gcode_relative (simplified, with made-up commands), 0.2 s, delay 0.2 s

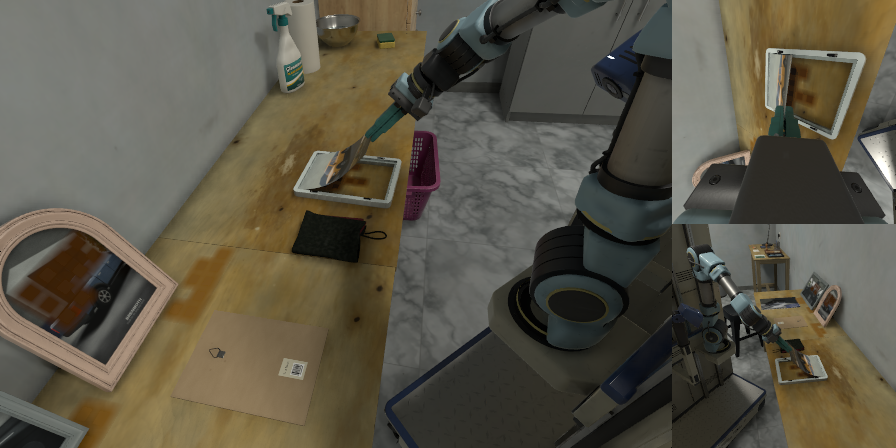R 201 -587 787, 43 -49 -76, -51 57 -65, 1. Camera 620 -26 1205, -34 -63 -70, -84 54 -7

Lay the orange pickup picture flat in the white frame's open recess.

G91 G1 X-5.7 Y6.1 Z-20.7 A0.0 B0.0 C0.0 S0.0
